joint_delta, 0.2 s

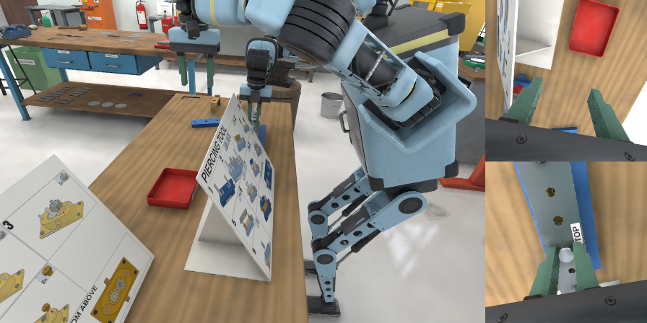R joints 111 21 -88 108 -92 91 -3, 423 -37 956, 0 0 -100, -100 0 0, 19. L joints 147 31 -110 75 -62 96 -49, 560 220 1161, -1 0 -100, 100 1 -1, 57. Torso joints 434. Base. Camera 372 885 1380, 7 -83 -56, -99 -12 5

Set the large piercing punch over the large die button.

R499500499502499499502510 B500500500
